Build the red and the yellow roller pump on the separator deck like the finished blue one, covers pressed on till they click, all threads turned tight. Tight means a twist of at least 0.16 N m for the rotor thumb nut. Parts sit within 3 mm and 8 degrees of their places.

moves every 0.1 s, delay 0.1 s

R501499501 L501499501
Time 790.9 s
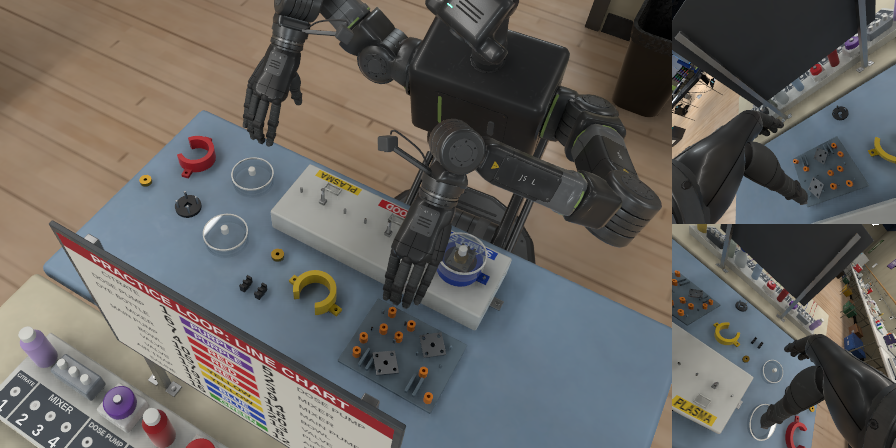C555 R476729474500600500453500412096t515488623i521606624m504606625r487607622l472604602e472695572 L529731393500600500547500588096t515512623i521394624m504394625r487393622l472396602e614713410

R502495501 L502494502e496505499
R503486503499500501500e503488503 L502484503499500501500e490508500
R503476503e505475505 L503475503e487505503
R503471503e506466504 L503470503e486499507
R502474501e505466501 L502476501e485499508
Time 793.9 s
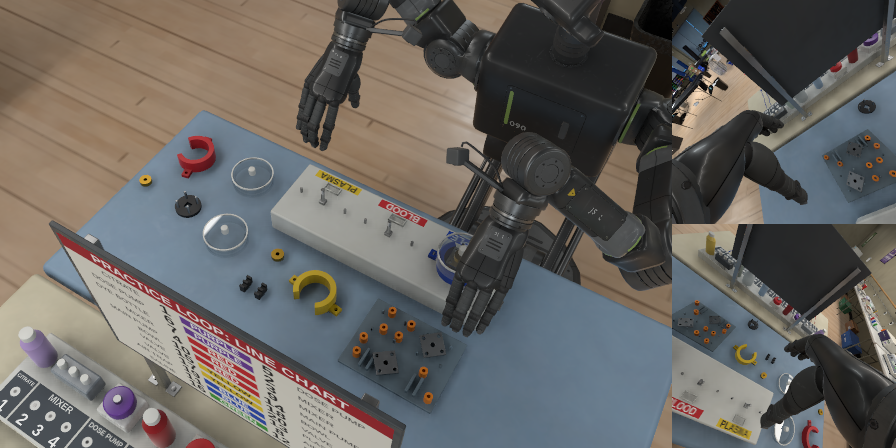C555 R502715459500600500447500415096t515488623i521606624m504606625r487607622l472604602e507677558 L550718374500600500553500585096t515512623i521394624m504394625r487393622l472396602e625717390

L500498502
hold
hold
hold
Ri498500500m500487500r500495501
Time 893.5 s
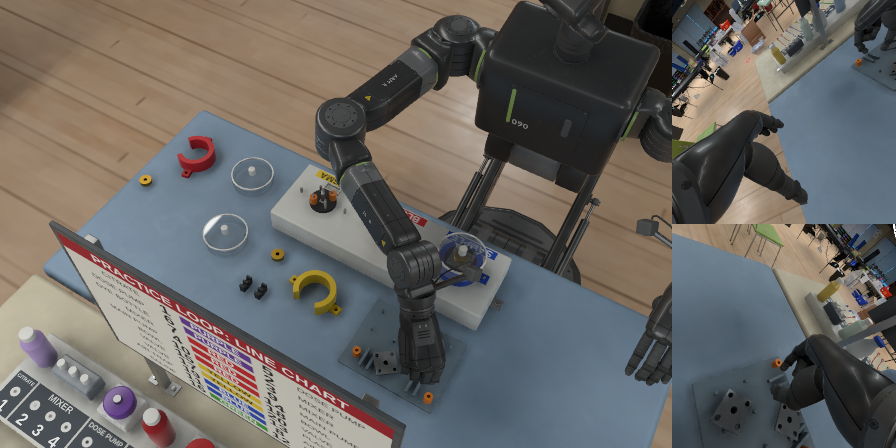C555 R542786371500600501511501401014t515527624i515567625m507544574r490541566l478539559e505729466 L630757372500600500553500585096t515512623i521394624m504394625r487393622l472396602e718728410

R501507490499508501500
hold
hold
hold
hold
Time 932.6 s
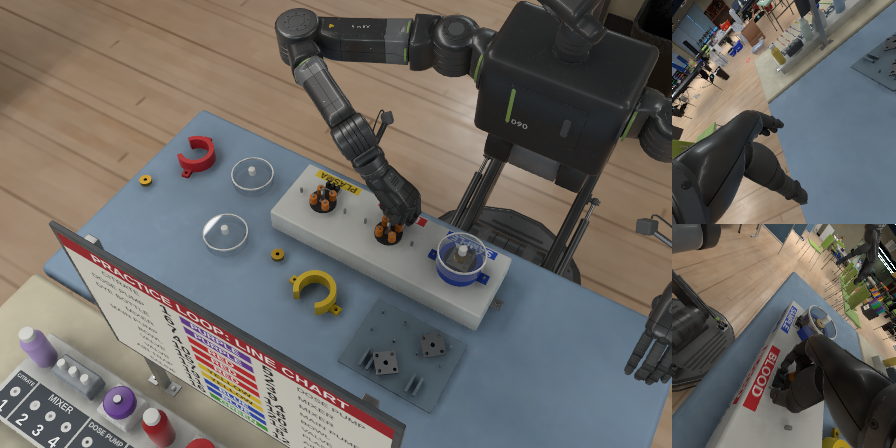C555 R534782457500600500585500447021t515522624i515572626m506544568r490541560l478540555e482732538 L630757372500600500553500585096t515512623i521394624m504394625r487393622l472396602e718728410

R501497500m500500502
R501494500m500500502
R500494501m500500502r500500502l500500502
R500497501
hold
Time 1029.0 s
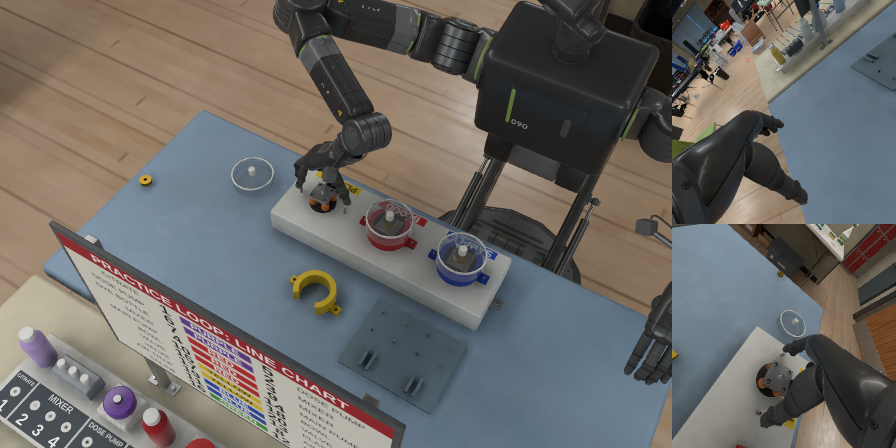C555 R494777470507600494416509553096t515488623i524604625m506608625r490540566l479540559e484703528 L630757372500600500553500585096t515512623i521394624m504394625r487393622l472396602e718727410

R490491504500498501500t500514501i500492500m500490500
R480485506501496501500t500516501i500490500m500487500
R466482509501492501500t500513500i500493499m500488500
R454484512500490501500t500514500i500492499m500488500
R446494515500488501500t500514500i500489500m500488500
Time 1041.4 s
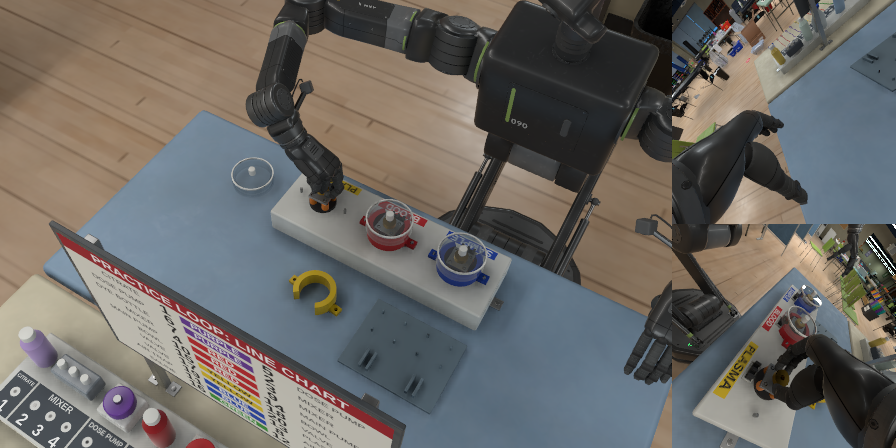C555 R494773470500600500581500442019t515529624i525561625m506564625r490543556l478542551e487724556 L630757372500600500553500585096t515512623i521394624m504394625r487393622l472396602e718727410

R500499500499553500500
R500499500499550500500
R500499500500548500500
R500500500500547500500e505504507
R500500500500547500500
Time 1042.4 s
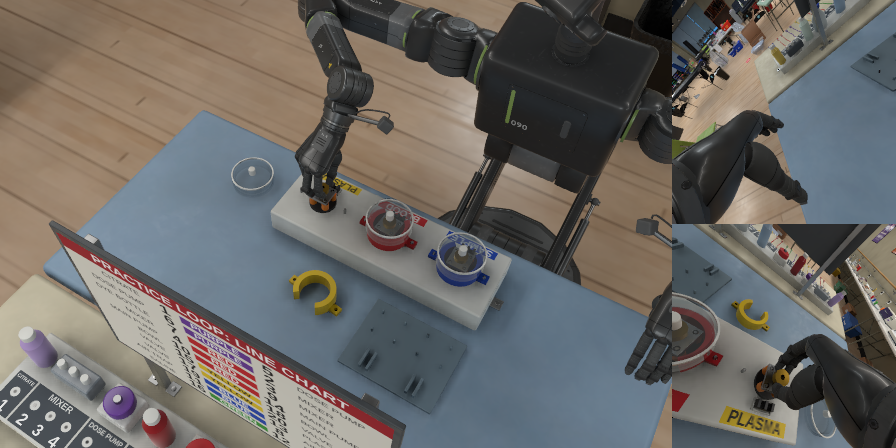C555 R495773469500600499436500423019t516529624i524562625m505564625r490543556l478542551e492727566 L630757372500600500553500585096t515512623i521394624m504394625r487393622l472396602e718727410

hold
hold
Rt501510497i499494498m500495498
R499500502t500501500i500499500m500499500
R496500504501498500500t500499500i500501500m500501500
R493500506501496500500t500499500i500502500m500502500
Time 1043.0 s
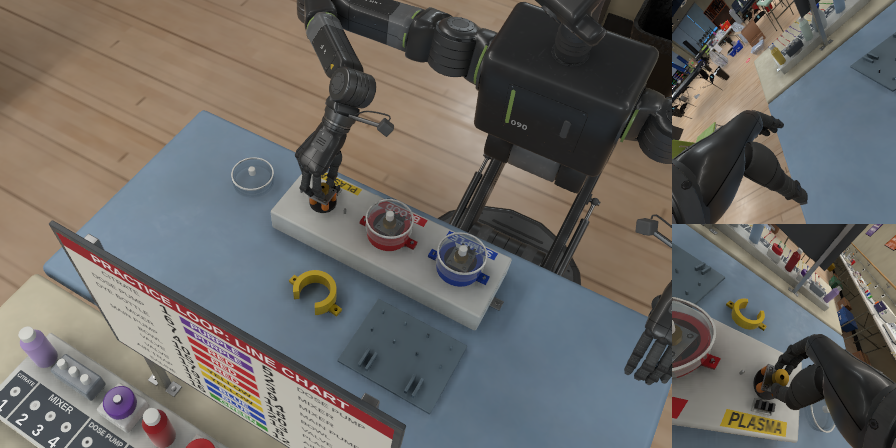C555 R494773469500600499434499425021t517528624i525563626m505564626r490543556l478542551e492727566 L630757372500600500553500585096t515512623i521394624m504394625r487393622l472396602e718727410

R485500506500495500500t499498500i499501500m500502500
R481500502500495499500t499498500i499501500m500503500
R492499490500495499500t499496500i499505499m500504500r500499502l500499501
R509499479500495500500t499498500i500505500r500500504l501498505
R523499479500495500500t499499500i500503500m501502500r500499504l500499503
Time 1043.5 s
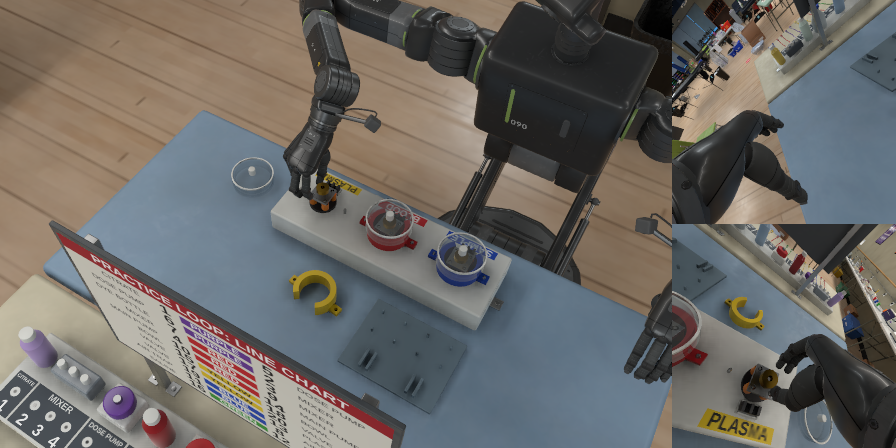C555 R489774469500600500440500420030t513523624i524568625m505568625r490543557l478541552e493728568 L630757372500600500553500585096t515512623i521394624m504394625r487393622l472396602e718727410

R531499487499495500500t506503500r500497505l501498505
R529499501499495500500t511509500r500497504l500499504
R519500515500496500500t506508500r500499504
R502500525500496500500t501502500r500500502l500500502
R487499527500495500500t499500500r500500502
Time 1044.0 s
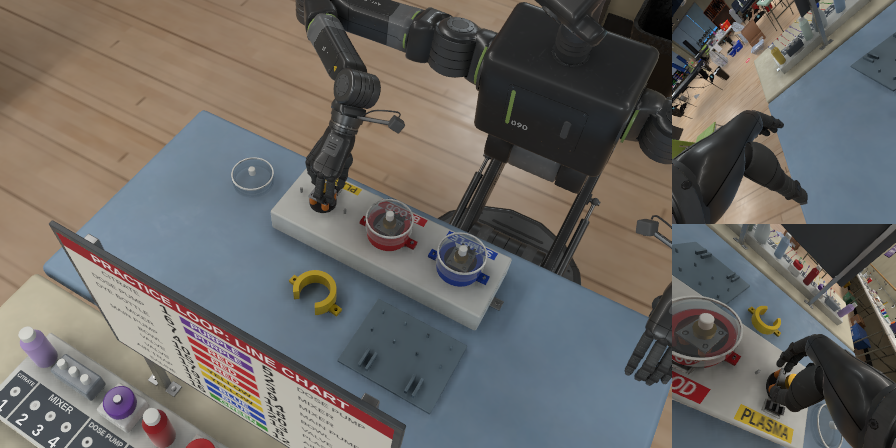C555 R501774468500600500447500415030t517525624i524570626m506570626r490540564l478539558e491727564 L630757372500600500553500585096t515512623i521394624m504394625r487393622l472396602e718727410

R474499520500495500500r500500502l501500501
R467501511501496499500t499499500m497489497
R471501498501497500500i497494499m498486497
R482501485500496500500i497491498m500496499
R500499476500495500500i499497499m501500500
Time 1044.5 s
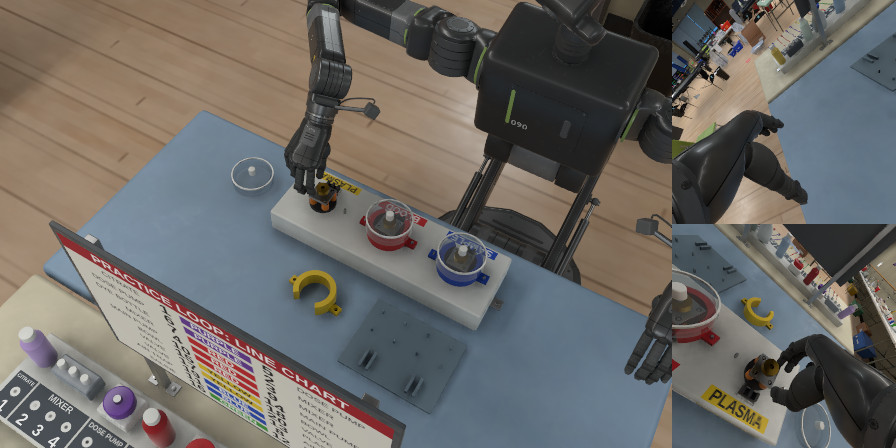C555 R489774473500600500455500411030t515524624i524570626m506568625r490540566l479539559e497728574 L630757372500600500553500585096t515512623i521394624m504394625r487393622l472396602e718727410

R516499475500495500500i500501500
R528499484500496500500m500502501
R533499494499496500500t506504500i500501500
R528499507499496500500t512510500m500501500
R516499518500495500500t506508499
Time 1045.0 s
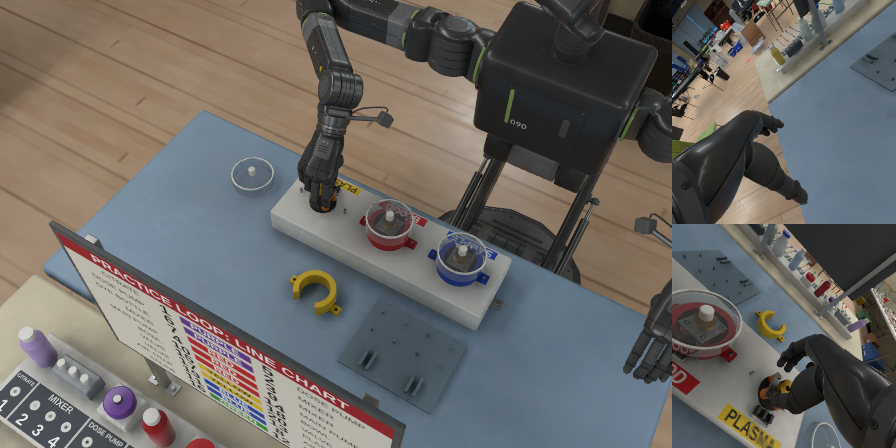C555 R499774465500600500462500407034t513521625i523570625m506570626r490540566l479539559e491727565 L629757372500600500553500585096t515512623i521394624m504394625r487393622l472396602e718727410

R497499525500495500500t501502500e518507529
R482499524500495500500e520508529
R471500514500496500500t498499500e512506516
R466501504501496500500t499499500m497489498
R471502493501497500500m498487498
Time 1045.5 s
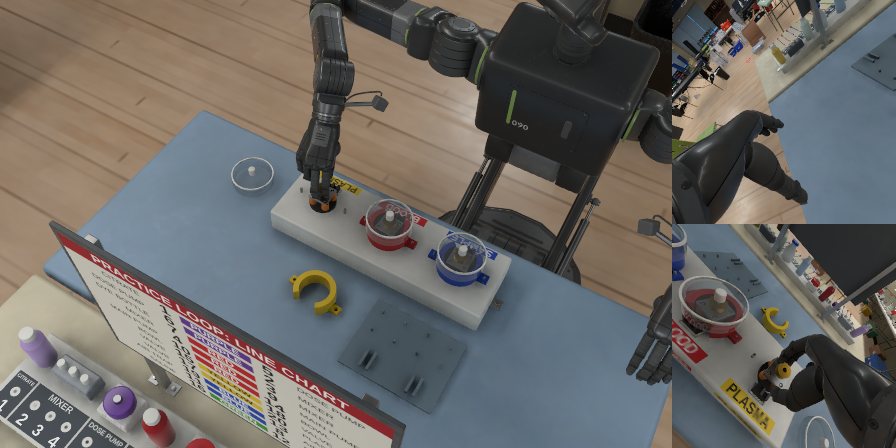C555 R494773473500600499471499404037t515524624i525577626m507575626r490540566l479539559e498729575 L630757372500600500553500585096t515512623i521394624m504394625r487393622l472396602e718727410

R485501482500496500500i498491499m499496499
R505499477500496500500i500497500m501500500
R521499479500495500500i500499500m500502500
R531499490500495500500i500501500
R534499501500495500500t506504500i500501500
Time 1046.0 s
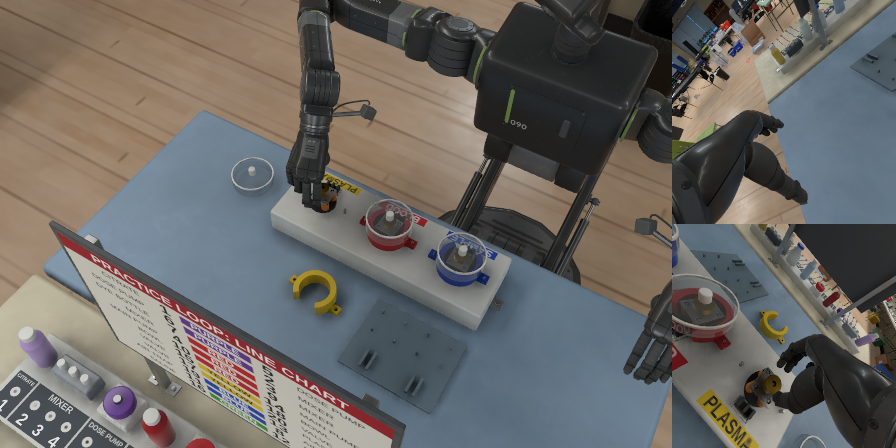C555 R492774465500600500479500402036t506518624i524569625m506569625r490540566l479539559e493727568 L629757372500600500553500585096t515512623i521394624m504394625r487393622l472396602e718727410

R527499512499496500500t512510500
R512499521500496500500t506508499
R492499523500496500500t501502500
R477499519500495500500t499499500
R468500508500495500500m500498500
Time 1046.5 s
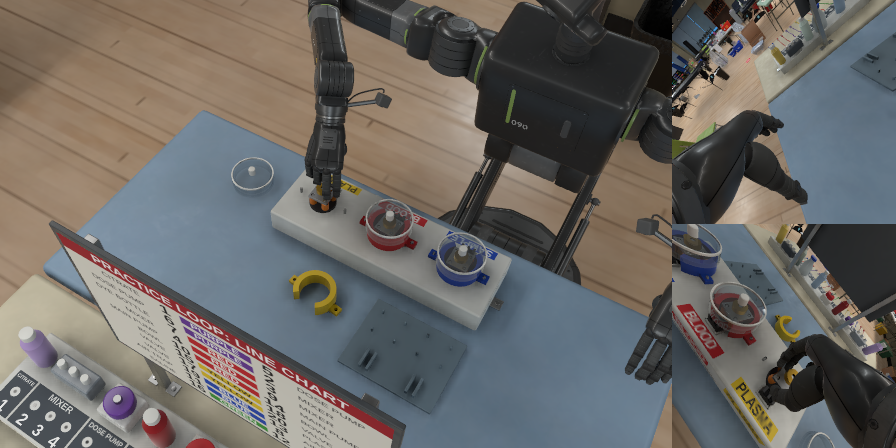C555 R499774472500600499487499401033t517525624i523569625m507576626r490540566l479539559e497728574 L630757372500600500553500585096t515512623i521394624m504394625r487393622l472396602e718727410

R465501498501496500500m498489498
R473502487501497500500m499488497
R490501480500496500500i498492499m500496499
R510500479500496500500m500501500
R524498484500496500500i500499500
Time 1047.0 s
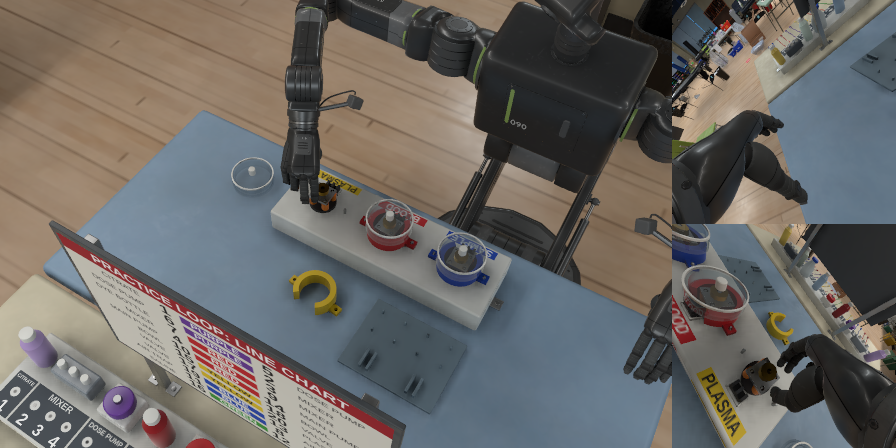C555 R488774468500600500496500400030t515524624i524569625m506568625r490540566l479539559e495728570 L629757372500600500553500585096t515512623i521394624m504394625r487393622l472396602e718727410

R532498495500496500500i500501500
R534499507500495500500
R525499517499495500500t511510500e510505517
R509499522500496500500t506508499e514507522
R500499517t501502500
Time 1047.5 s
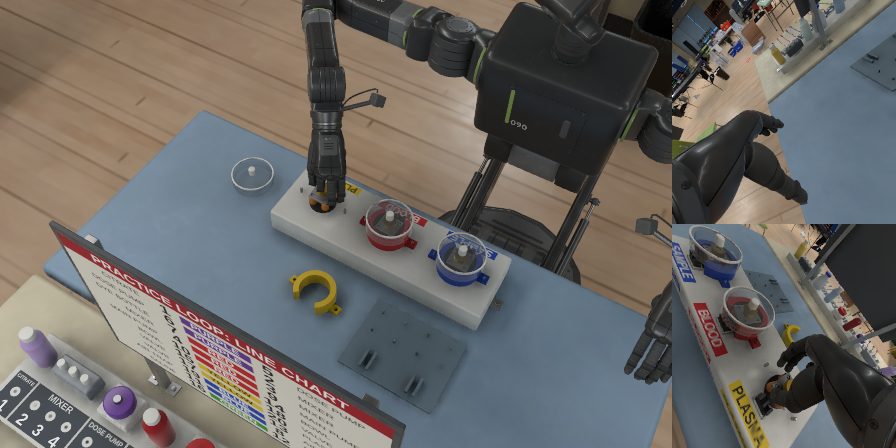C555 R501774469499600500504500400032t515523624i523570625m506570625r490540566l479539559e494728570 L630757372500600500553500585096t515512623i521394624m504394625r487393622l472396602e718727410

R499499508500499500500t499500500
R500500501
Rt499499500
hold
hold
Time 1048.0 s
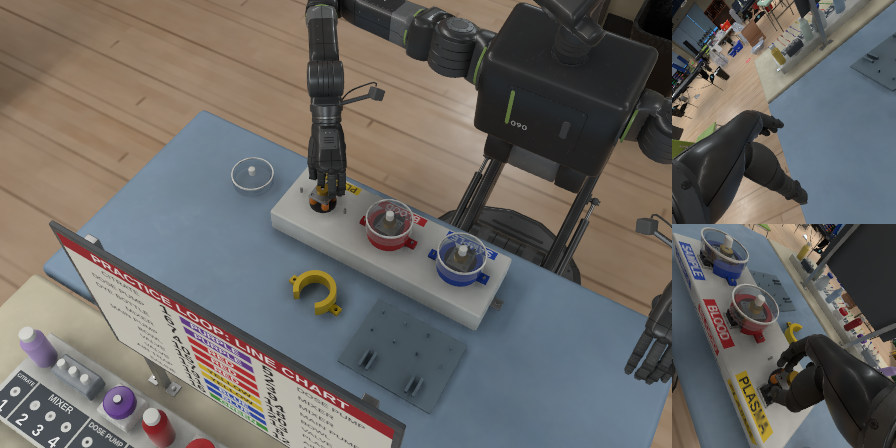C555 R501774473500600500505500400031t515524624i523570625m506570625r490540566l479539559e497729574 L630757372500600500553500585096t515512623i521394624m504394625r487393622l472396602e718728410

hold
hold
R499500500
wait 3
R487499505500498500500
R474499508500496500500
R466499501500495500500
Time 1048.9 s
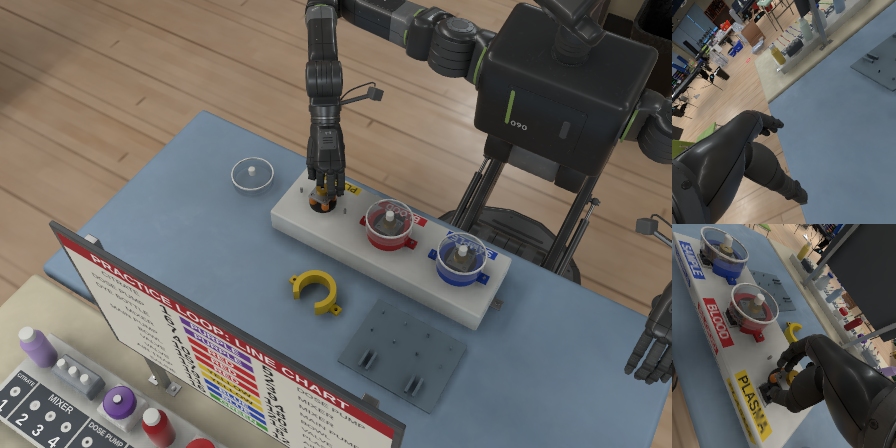C555 R499774473500600500506500400033t515524624i523570625m506572625r490540566l479539559e498729574 L630757372500600500553500585096t515512623i521394624m504394625r487393622l472396602e718728410

R467501492500496500500m499489498
R477501483500496500500i498494499m499488498
R495501478500496500500i498491499m500497500
R515499481500496500500i500498500m500501500
R528499489500496501500
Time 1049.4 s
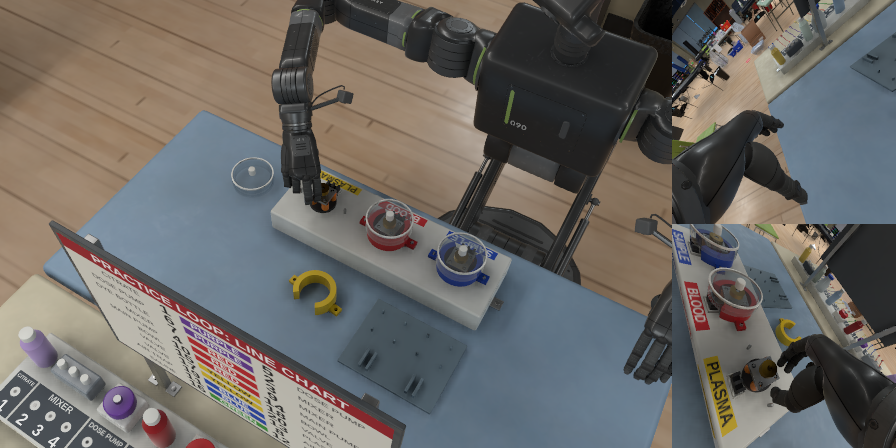C555 R488774467500600500515500401030t515523624i523570625m506567625r490540566l479539559e493728568 L629757372500600500553500585096t515512623i521394624m504394625r487393622l472396602e718728410

R532499503500495501500
R531499514500495500500t506504500
R520498522500496499500t513510500
R502498524500496500500t507509500
R484499518500495500500t501502500
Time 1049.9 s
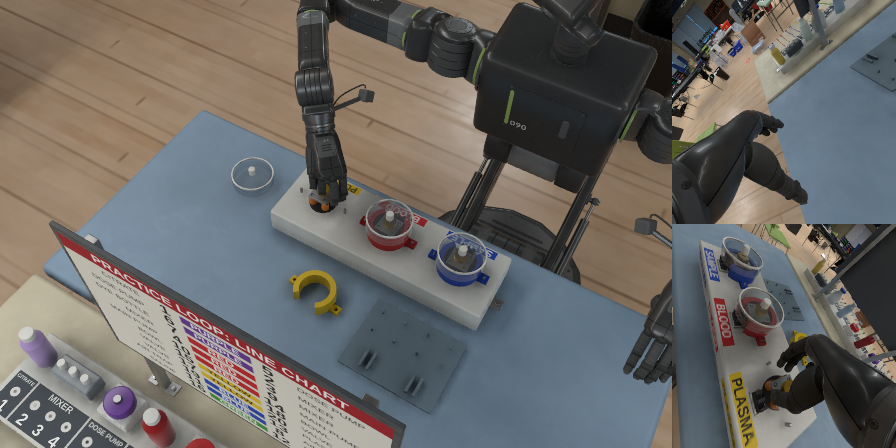C555 R501774470500600500523500403032t515522624i524569625m506570625r490540566l479539559e494728570 L630757372500600500553500585096t515512623i521394624m504394625r487393622l472396602e718728410

R472500509500495499500
R467500495500495500500t498498500
R468501484501496500500m498490498
R481501478501497500500m499488498
R499501478500496500500i498492499m500497500
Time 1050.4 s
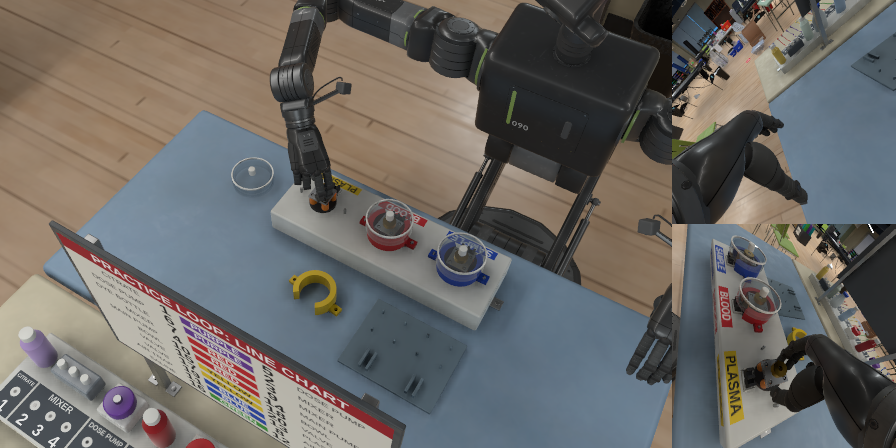C555 R490774471500600500532500405035t516524624i525576626m506572625r490540566l479539559e494728569 L630757372500600500553500585096t515512623i521394624m504394625r487393622l472396602e718728410

R518499484499496501500i499498500m500500501
R530498494500495501500m500502500
R532498509500495501500i500501500
R528499520500495499500t506504500
R516499526500496499500t512510500
